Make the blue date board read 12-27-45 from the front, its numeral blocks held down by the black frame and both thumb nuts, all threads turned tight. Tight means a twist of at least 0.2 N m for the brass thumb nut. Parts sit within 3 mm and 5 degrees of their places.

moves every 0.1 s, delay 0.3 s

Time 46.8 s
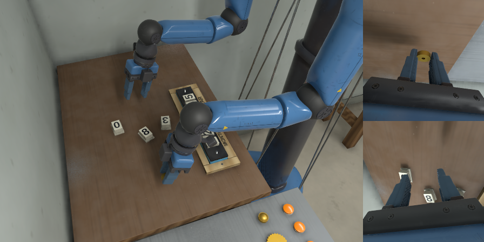C548 R458675436471594483581533548053e543633486 L492679364467594491519498402026e589633389

L547500533501505506500
L543501530500505508500
L533504523500504507500
L522506515500503505500
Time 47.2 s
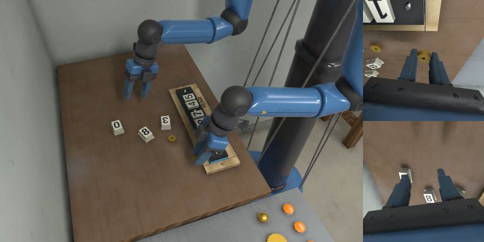C548 R458675436471594483581533548053e543633486 L514679379461592495511499401026e616629393

L510505507
L502502502501500501500
hold
L500500500500500500500
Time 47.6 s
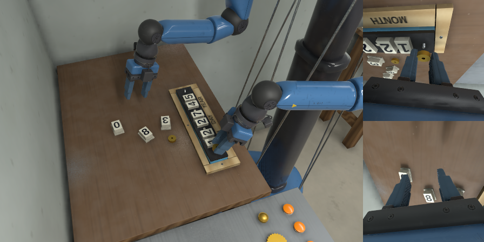C548 R458675436471594483581533548053e543633486 L525680386453588496506499400026e632623391

hold
L501502500
L500505501
L500505501
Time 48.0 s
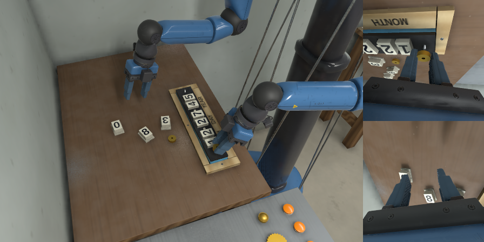C548 R458675436471594483581533548053e543633486 L525681386453588497507500400026e632623392

L500504500
L500504500
L500504500
hold
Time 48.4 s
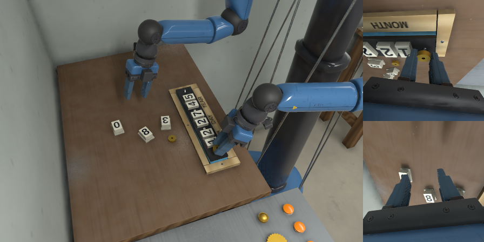C548 R458675436471594483581533548053e543633486 L525683386453588497507500400026e632623391

hold
hold
R500500500500500500494 L500501500500500500514
hold
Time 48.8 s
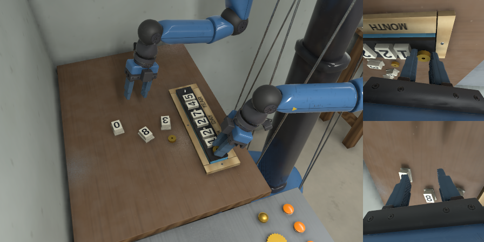C548 R458675436471594483581533548053e543633486 L525683386453588497507500400026e632623391

hold
hold
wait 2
R501500498500499500500 L500498500
R510501489502496498500 L504489500500500499500
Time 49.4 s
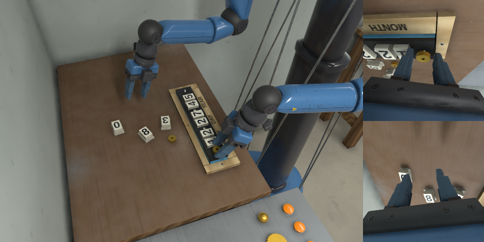C548 R458675436471594483581533548047e543633486 L525684386453588497507500400040e632623391

R520502479504492497500 L506481501500500497500
R528503470505489496500 L501481499501500492500
R534504464504487496500 L493486498501499489500
R536505462504485495500 L489492498501499489500
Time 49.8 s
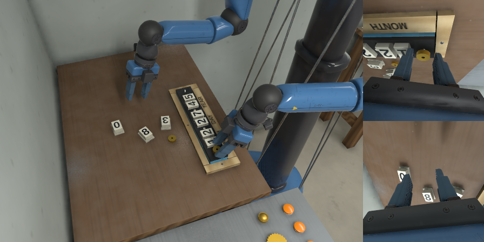C548 R461675433474595484580531552047e543633485 L526680386454589497507500400040e632622391

R536506462505485493500 L489496498501499490500
R535507464508486491500
R534508468509487490500
R527510476508490491500 L501500500
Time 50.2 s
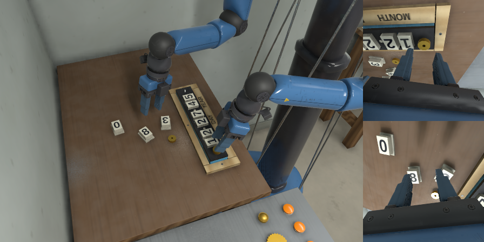C548 R476677417483598487569521570047e540632480 L523675385468595498508500400040e620628391

R518511485507493493500
R508507493
R502502499501499498500
R499500501500500499500
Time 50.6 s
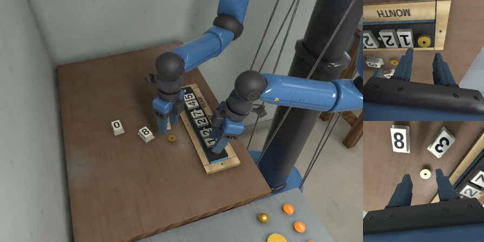C548 R490682404499600499556501583047e535630470 L522675385470596498508500400040e619628391

hold
hold
hold
R500512500
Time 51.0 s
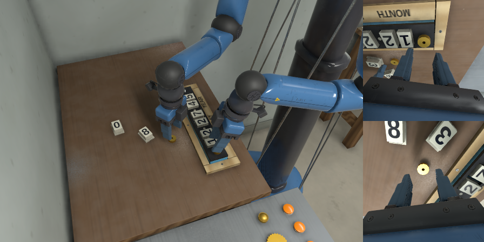C548 R490683404500600500556500583047e535630469 L522675385470596498508500400040e619628391

R499524501
R500523502
R500515501
R500508500
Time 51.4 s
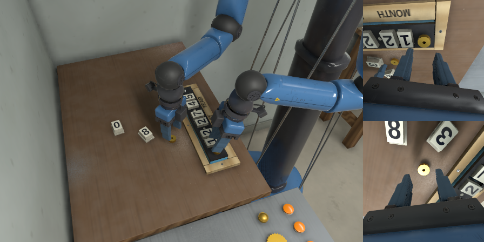C548 R490687404500600500556500583047e535630470 L522675385470595498508500400040e619628391

hold
hold
hold
R500499500500500500470
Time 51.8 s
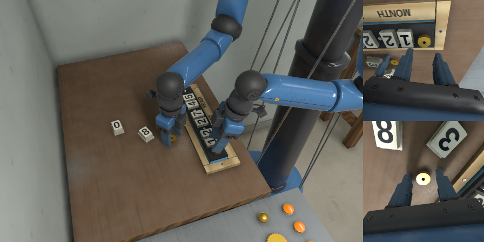C548 R490693404500600500556500583047e535630470 L522675385470596498508500400040e619628391

hold
R500500500
hold
hold
hold
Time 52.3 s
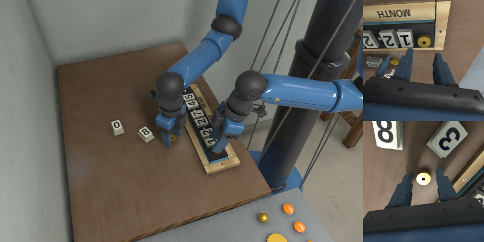C548 R490692404500600500556500583036e535630470 L522675385470596498508500400040e619628391

R500498501499500501500
R501489506497497502500
R503480514496492503500
R505478528494485506500
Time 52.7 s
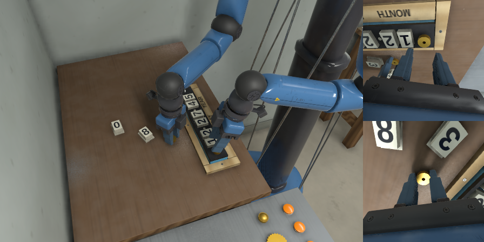C548 R490692404500600500556500583026e535630470 L522675385470596498508500400040e619628391

R507481540493478509500
R509485549495474509500
R511488553499473507500
R512491555504472505500
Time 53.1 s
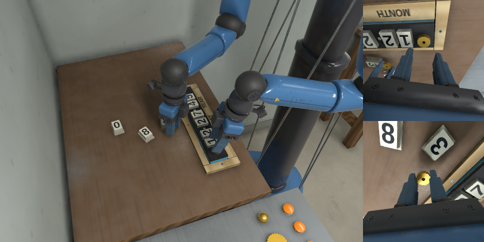C548 R492683415492599490535512593026e545633485 L522675385470596498508500400040e619628391

R512494555508472502500
R511497552510474498500
R511500546511477495500
R509505535509483494500
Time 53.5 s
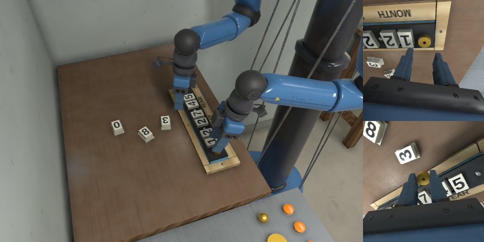C548 R497679436489599488498512599026e560631501 L522675385470595498508500400040e619628391

R506508523506489495500
R503506511503494497500
hold
R500500500
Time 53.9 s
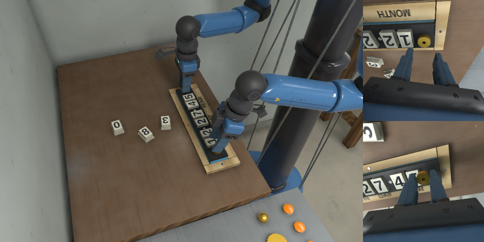C548 R501680454498600499469501595026e566630502 L522675385470595498508500400040e619628391

hold
hold
R500502500
R499505500
R499505500
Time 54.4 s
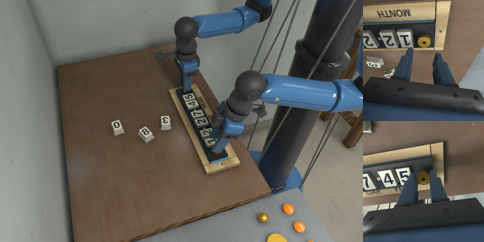C548 R501681456499600500466500594026e566630502 L522675385470596498508500400040e619628391

R500504500
R500504500
R500503500
R500501500
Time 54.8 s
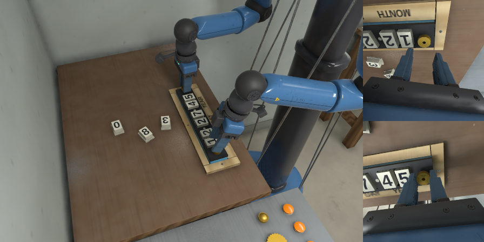C548 R501683456500600500466500594026e566630502 L522675385470596498508500400040e619628391

hold
hold
L500499500503489498500
L500498500507477497500
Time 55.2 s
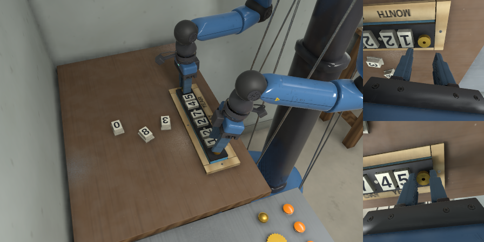C548 R501684456499600500466500594026e566630502 L522675385470595498508500400040e619628391

L500497500509469497500
L501497500510463497500
L501497501510461496500
L502497501509460496500
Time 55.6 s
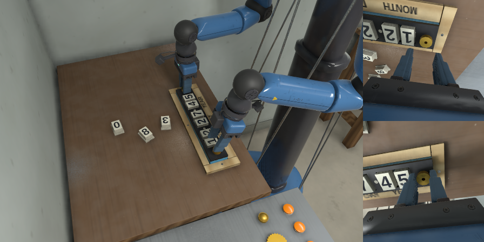C548 R501684456499600500466500594026e566630502 L522674385474597498538508408040e616629391

L502498500509459496500
L501497500508460496500
L501497501507460496500
L501498501507459496500
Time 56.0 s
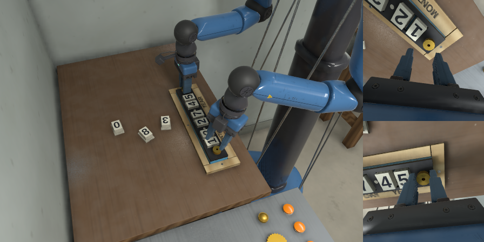C548 R501684456499600500466500594026e566630502 L523673385481598498585515449040e612630391

L501498500506459496500
L502498500505459496500
L501498501504459496500
L501499501503459495500
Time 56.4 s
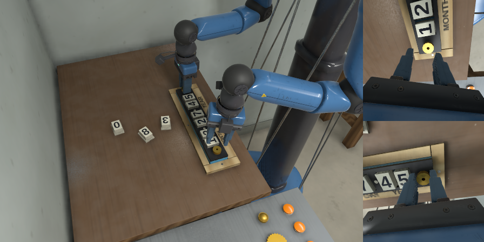C548 R501684456499600500466500594026e566630502 L524672386488599499599512510040e608631390

L501500500503460495500
L501501500502461496500
L501505500501468497500
L501508500501476497500
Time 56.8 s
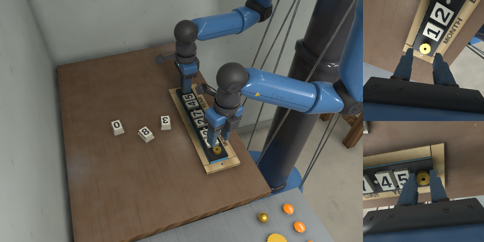C548 R501684456499600500466500594026e566630502 L524672386496600499574503567040e604632390

L501505500500487498500
L500501500500496500500
hold
hold
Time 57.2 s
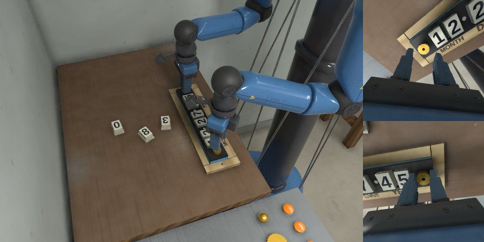C548 R501684456499600500466500594026e566630502 L525674386500600500545500589040e602632390

hold
L500502500
L500512500
L500522500
L500521500
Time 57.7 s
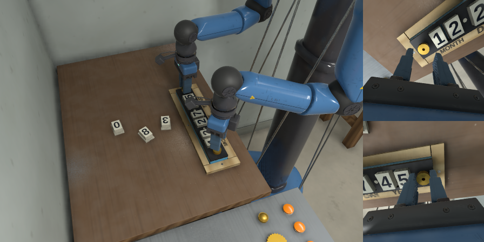C548 R501684456499600500466500594026e566630502 L525675386500600500544500590040e603632390

L500515500
L501508500
hold
L500500500
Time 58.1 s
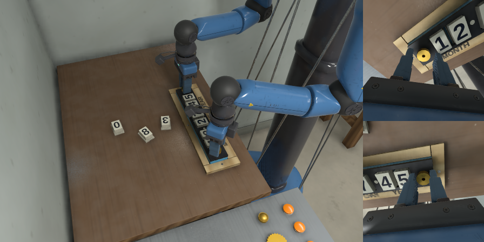C548 R501684456499600500466500594026e566630502 L525683386500600500544500590040e604632390

hold
R500501500500504499500 L499500500500500500477
R500501500500525500500 L500500500500502500500
R500501500500547500500 L500500500500504500500
R500501500500556500500 L500500500500507500500
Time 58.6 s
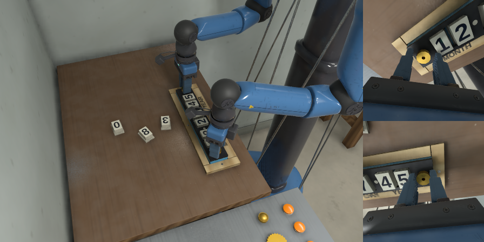C548 R501684456500600500466500594026e566630502 L525684386500600500544500590040e604632390

R500501500500558500500 L500499500500512500500
R500501500500558500500 L500500500500523500500
R500501500500558500500 L500500500500535500500
R500501500500558500500 L500500500500545500500
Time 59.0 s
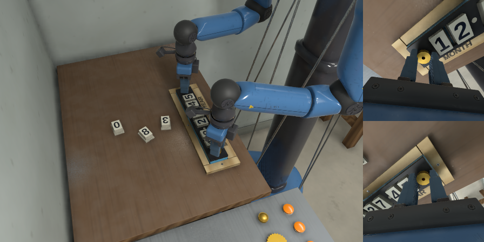C548 R501684456500600500534500594026e566630502 L525684386500600500552500585025e604632390

R500501500500559500500 L500500500500551500500
R500501500500559500500 L500500500500554500500
R499501500500558500500 L500500500500555500500
R499501500500558501500 L500500500500556500500
